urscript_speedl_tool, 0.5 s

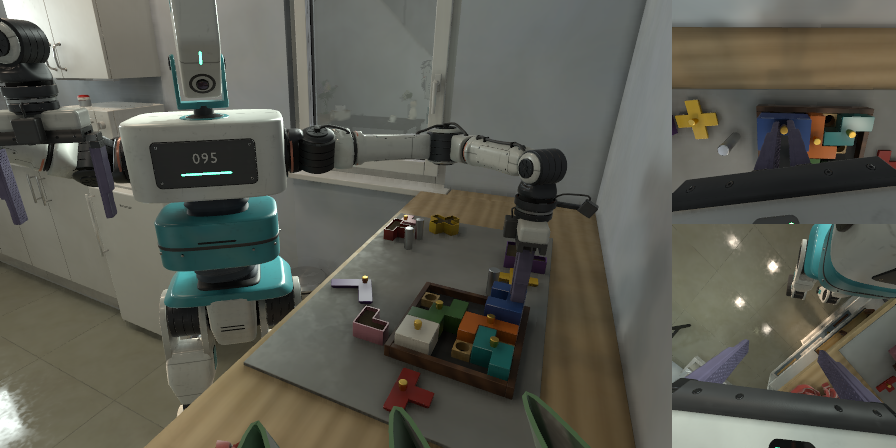R -454 233 627, 0 100 0, 98 0 18, 128. L 359 439 690, 0 100 0, -33 0 -94, 14. Base. Camera 537, 0 38 92, 100 1 0

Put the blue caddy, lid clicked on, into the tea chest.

speedl(in_tool([0.000, 0.000, 0.000, 0.00, 0.00, 0.00]), a=5) # right
rq_move(0) # right
speedl(in_tool([0.001, 0.000, 0.025, 0.00, 0.00, 0.00]), a=5) # left
rq_move(254) # left
set_base([0.000, 0.000, 0.000])
